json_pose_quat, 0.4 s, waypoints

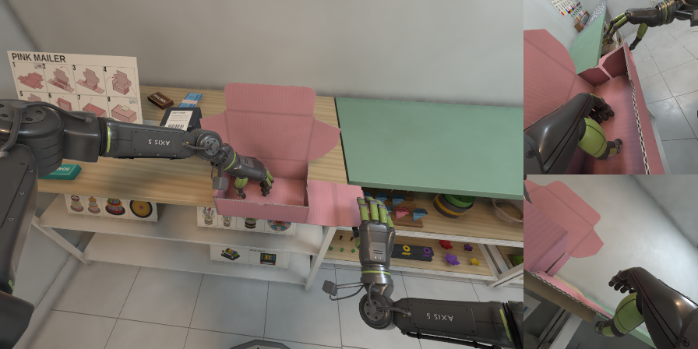R 474 -202 26, 92 1 -40, 40 0 92, 71, tips 15 4 124, 21 90 125, 4 90 125, -12 91 122, -28 92 108. L 519 83 17, 0 -1 -100, -35 94 -1, 45, tips 14 -17 124, 21 -77 125, 4 -78 125, -13 -78 121, -27 -80 109. Base. Head 7 48. Camera 97 9 575, 66 8 -74, 12 -99 0
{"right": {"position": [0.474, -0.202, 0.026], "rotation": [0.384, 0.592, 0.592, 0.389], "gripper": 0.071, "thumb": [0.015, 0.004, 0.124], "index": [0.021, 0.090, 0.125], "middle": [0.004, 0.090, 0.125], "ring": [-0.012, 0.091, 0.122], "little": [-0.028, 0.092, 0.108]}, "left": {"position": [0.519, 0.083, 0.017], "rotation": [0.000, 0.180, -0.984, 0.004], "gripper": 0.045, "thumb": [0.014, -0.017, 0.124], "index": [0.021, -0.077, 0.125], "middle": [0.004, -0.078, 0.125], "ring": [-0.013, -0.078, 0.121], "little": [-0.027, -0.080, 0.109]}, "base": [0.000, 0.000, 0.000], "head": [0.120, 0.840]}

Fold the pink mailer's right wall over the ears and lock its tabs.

{"right": {"position": [0.479, -0.198, 0.074], "rotation": [0.383, 0.594, 0.593, 0.387], "gripper": 0.075, "thumb": [0.015, 0.001, 0.124], "index": [0.021, 0.092, 0.125], "middle": [0.004, 0.092, 0.125], "ring": [-0.012, 0.093, 0.122], "little": [-0.028, 0.093, 0.108]}, "left": {"position": [0.517, 0.085, 0.006], "rotation": [0.002, 0.177, -0.984, 0.005], "gripper": 0.030, "thumb": [0.013, -0.026, 0.123], "index": [0.021, -0.078, 0.126], "middle": [0.005, -0.077, 0.125], "little": [-0.027, -0.079, 0.109]}, "base": [0.000, 0.000, -0.001]}
